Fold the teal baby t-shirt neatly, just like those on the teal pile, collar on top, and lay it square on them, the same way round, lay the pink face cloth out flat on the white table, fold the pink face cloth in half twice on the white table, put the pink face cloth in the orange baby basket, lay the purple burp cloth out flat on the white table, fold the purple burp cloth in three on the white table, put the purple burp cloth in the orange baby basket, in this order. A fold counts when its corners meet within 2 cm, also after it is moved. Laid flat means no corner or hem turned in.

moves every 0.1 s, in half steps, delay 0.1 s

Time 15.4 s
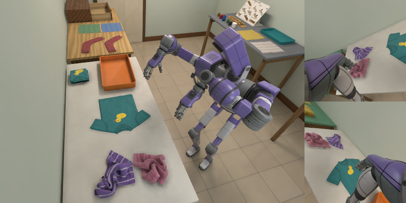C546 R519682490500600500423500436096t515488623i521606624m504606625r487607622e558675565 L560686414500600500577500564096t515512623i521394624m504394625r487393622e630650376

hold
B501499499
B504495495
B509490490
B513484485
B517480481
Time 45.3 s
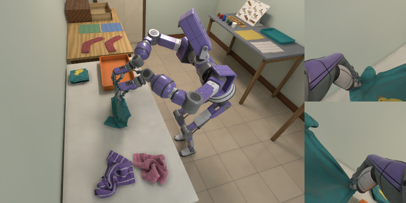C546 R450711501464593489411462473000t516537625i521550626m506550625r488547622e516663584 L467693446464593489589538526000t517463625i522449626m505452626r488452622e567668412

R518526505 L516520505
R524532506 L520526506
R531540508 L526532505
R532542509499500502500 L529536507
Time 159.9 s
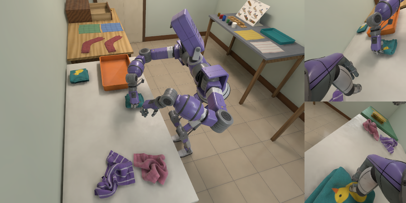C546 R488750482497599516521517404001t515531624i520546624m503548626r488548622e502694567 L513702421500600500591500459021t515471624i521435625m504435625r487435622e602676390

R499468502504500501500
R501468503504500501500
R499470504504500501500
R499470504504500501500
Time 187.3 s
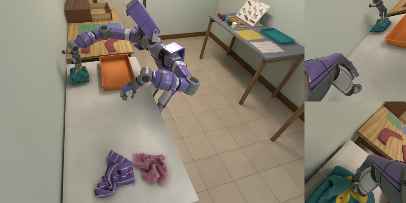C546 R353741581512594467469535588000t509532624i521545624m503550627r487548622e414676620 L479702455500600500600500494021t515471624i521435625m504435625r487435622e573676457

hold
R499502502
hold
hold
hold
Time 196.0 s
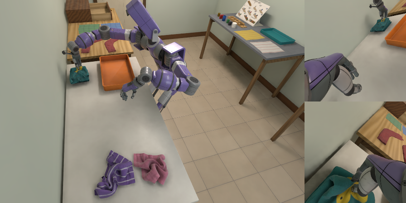C546 R352742582511594468469534589000t509532624i521545624m503550627r487548622e414676620 L479702455500600500600500494021t515471624i521435625m504435625r487435622e573676457

R494502513502500501500
R496502514503500502500
R496502514
R497502512
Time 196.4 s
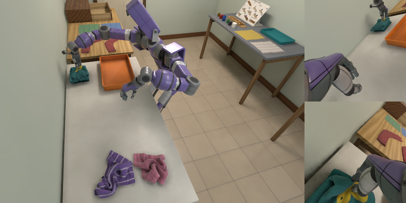C546 R351742585511595470469532589000t509532624i521545624m503550627r487548622e414676621 L479702455500600500600500494021t515471624i521435625m504435625r487435622e573676457

R496502509502500501500
R497502508
R497502505
hold
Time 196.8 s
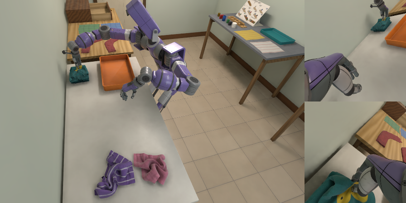C546 R351743587510595471468531590000t509532624i521545624m503550627r487548622e414677622 L479702455500600500600500494021t515471624i521435625m504435625r487435622e573676457

R500500500
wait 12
Rt509535485
Rt509528490i499491495m502493494r500504501
Rt507509498i500509501m501510500r499514501
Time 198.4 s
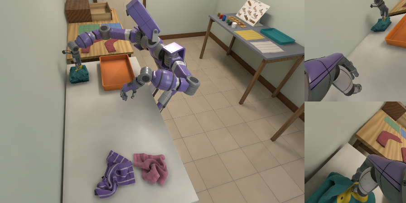C546 R350743587510595471468531590000t509533624i521545624m503550627r487548622e414677622 L479702455500600500600500494021t515471624i521435625m504435625r487435622e573676457

Rt506491501i501523502m501519498r499525502
Rt506485501i502522501m500516499r500517499
Rt504483501i502519500m500513499r501508498
Rt501492500r501504498
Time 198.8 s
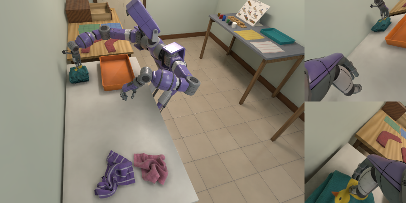C546 R350743587510595471468531590027t515525624i520567625m504568626r487569622e414677622 L479702455500600500600500494021t515471624i521435625m504435625r487435622e573676457

Rt500498500i500504500
Rt499501500
hold
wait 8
R499494502
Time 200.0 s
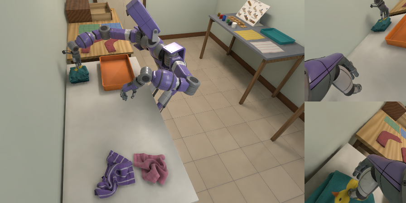C546 R350743587510595471468531590037t515521624i521573625m504572625r488573621e414677622 L479702455500600500600500494021t515471624i521435625m504435625r487435622e573676457

R501486503
R499476504
R501470503
R502466501
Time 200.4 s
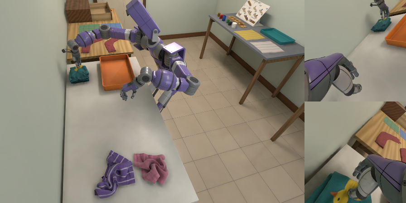C546 R350739588510595471468531590037t515521624i521573625m504572625r488573621e415676623 L479702455500600500600500494021t515471624i521435625m504435625r487435622e573676457

R503464499
R504464493500498500500
R507466485498494499500
R511468476498492499500e499480494
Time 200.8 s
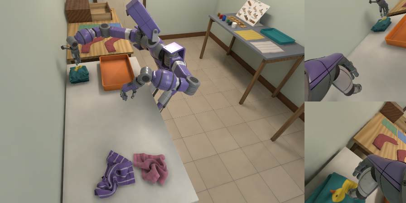C546 R351732587511595471467531589037t515521624i521573625m504572625r488573621e415673624 L479702455500600500600500494021t515471624i521435625m504435625r487435622e573676457

R514468471498490499500
R517470466497488498500
R517474466497488498500
R517476466497488498500
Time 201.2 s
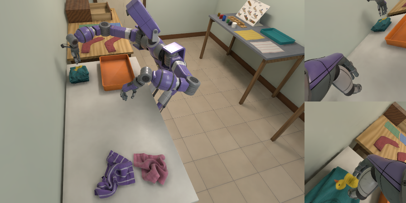C546 R354726581514594470461533586037t515521624i521573625m504572625r488573621e415669623 L479702455500600500600500494021t515471624i521435625m504435625r487435622e573676457

R515480469498488499500
R516482468498488499500
R516482468497488498500
R519482467497488498500
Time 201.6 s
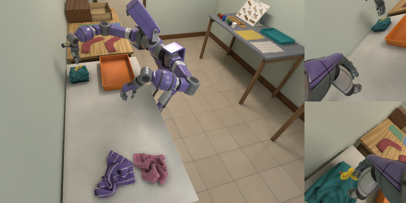C546 R358721574517594470454535582037t515521624i521573625m504572625r488573621e415668622 L479702455500600500600500494021t515471624i521435625m504435625r487435622e573676457

R519484467498488499500
R518488469498488499500
R516490472498490499500
R512494477498492499500e499490490
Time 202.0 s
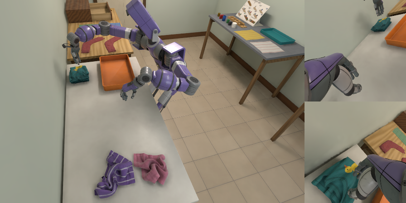C546 R362718567521593470448536577037t515521624i521573625m504572625r488573621e415667620 L479702455500600500600500494021t515471624i521435625m504435625r487435622e573676457

R508496484498494499500
hold
R501500498
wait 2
R501502498500496500500t500495500i500505500m500506500r500506500
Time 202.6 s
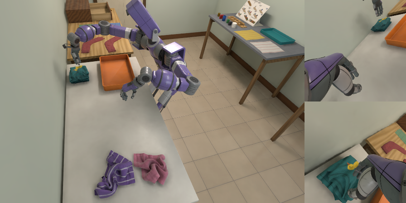C546 R363718565522593470445537575037t515521624i521573625m504572625r488573621e415665618 L479702455500600500600500494021t515471624i521435625m504435625r487435622e574676457

R501504498502492501500t500489500i500511500m500511500r500512500
R501506498503486502500t500484500i500515500m500516500r500515501
R499508497505482503500t500482500i500517500m500517500r500517500
R501510496504478505500t500482500i500517500m500518500r500517500
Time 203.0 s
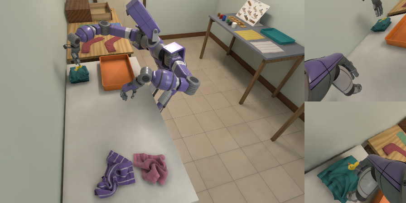C546 R364718564523593472441536572056t515511624i521583625m504583626r487584622e415666619 L479702455500600500600500494021t515471624i521435625m504435625r487435622e574676457

R501512496504476505500t500487500i500510501
R501512496506474506500i500507500r500507500
R501512496506474506500
R501512496506474506500
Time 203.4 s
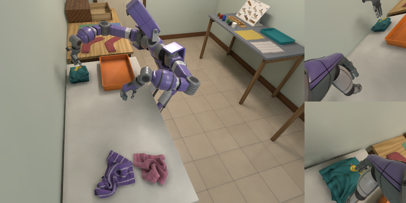C546 R364721564524595480428531562092t515493624i521600626m504600626r487600622e415666619 L479702455500600500600500494021t515471624i521435625m504435625r487435622e574676457

R501514496503474507500
R501514496503474507500
R502514497503474507500
R502512497503474507500
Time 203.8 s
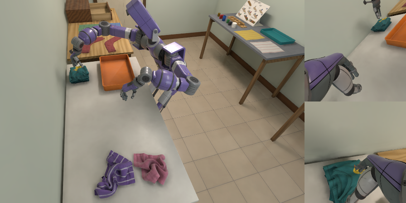C546 R364723563522597487416526548093t515493624i521601626m504601626r487601622e415668621 L479702455500600500600500494021t515471624i521435625m504435625r487435622e574676457

R499512497503474507500e503498514 Le498500499
R499514497503474507500
R502512497502474508500
R502512497502474508500
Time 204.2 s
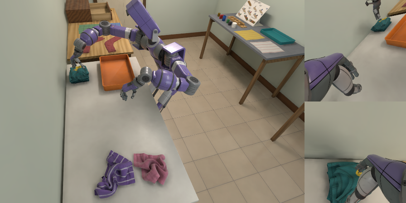C546 R364726563520598494407521531093t515493624i521601626m504601626r487601622e415668624 L479702455500600500600500494021t515471624i521435625m504435625r487435622e573676457

R501514498502474508500
R501514498500474507500
R501514498500474507500
R501514498500474507500
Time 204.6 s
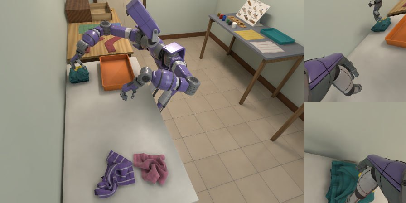C546 R364729562514599498402515513093t515493624i521601626m504601626r487601622e416670627 L479702455500600500600500494021t515471624i521435625m504435625r487435622e574676457

R501514498500474507500
R500514500499474509500
R500514500499474509500
R500514500499474509500e505500518
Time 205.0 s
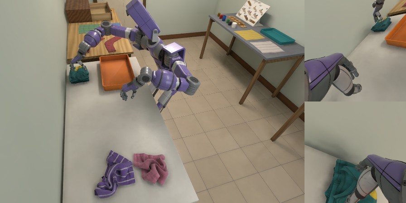C546 R364732562509600500401509494093t515493624i521601626m504601626r487601622e417671631 L479702455500600500600500494021t515471624i521435625m504435625r487435622e574676457

R501514498499474509500e505502515
R501512498497476508500
R502514501498480506500
R500508500498486503500
